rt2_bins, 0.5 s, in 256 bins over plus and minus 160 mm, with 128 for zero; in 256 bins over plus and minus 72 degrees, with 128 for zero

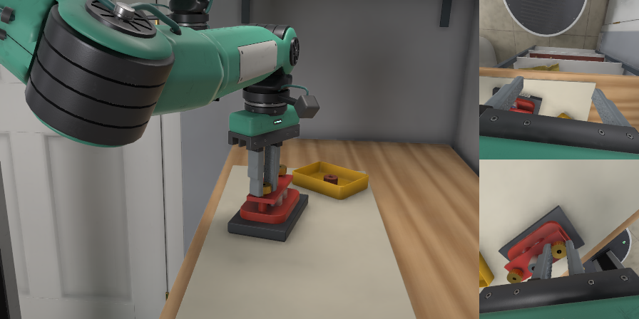R 484 -15 85, -1 0 -100, -52 -85 0, 22. L 313 151 181, 0 0 -100, 0 100 0, 110. Camera 621 -777 382, -21 93 -31, 97 23 1

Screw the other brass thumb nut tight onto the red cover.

0 128 128 128 128 128 61 255 128 128 128 128 128 128 0
